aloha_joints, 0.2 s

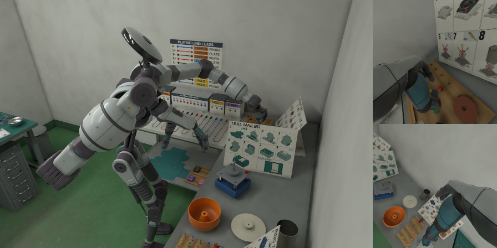R joints 123 111 -63 123 100 -92 14, 349 -579 574, 1 0 -100, 100 0 1, 119, tips 21 -14 152, 30 130 154, 6 130 155. L joints 99 50 -111 76 50 -63 100, 822 497 59, 0 0 -100, -59 -81 0, 14, tips 24 -34 133, 26 -82 135, 9 -54 93. Torso joints 524. Base. Camera 460 -1360 1127, -11 86 -51, 99 11 -3
[1.727, 0.878, -1.932, 1.327, 0.874, -1.099, 1.739, 0.12, 0.024, -0.034, 0.133, 0.026, -0.082, 0.135, 0.009, -0.054, 0.093, 2.148, 1.937, -1.099, 2.139, 1.751, -1.613, 0.236, 1.00, 0.021, -0.014, 0.152, 0.030, 0.130, 0.154, 0.006, 0.130, 0.155, 0.524, 0.000, 0.000, 0.000]

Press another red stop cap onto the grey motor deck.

[1.712, 0.868, -1.930, 1.316, 0.859, -1.102, 1.764, 0.12, 0.024, -0.034, 0.133, 0.026, -0.082, 0.135, 0.009, -0.054, 0.092, 2.148, 1.937, -1.100, 2.138, 1.752, -1.612, 0.236, 1.00, 0.021, -0.014, 0.152, 0.030, 0.130, 0.154, 0.006, 0.130, 0.155, 0.524, 0.000, 0.000, 0.000]
